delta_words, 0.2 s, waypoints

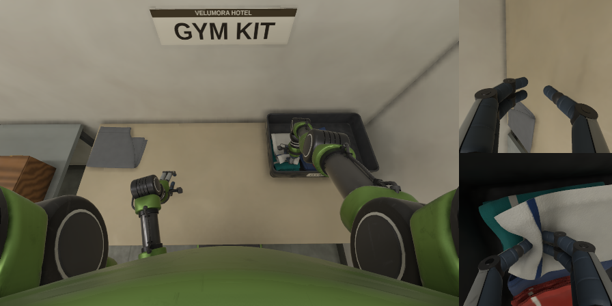R 321 972 451, 0 99 11, 0 -11 99, 12, tips 0 -12 143, 12 17 145, -12 16 145. L -259 841 276, 7 74 67, 1 67 -74, 25, tips 0 21 145, 12 -20 147, -12 -20 146. Base. Head 0 64. Camera 1028, 0 90 44, 100 0 0

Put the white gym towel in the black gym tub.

R near 1 tipaway 0 open 52t500474502i500526502m500526502 L right 0 tipaway 1 close 1t500500500i500500500m500500500 B500500500
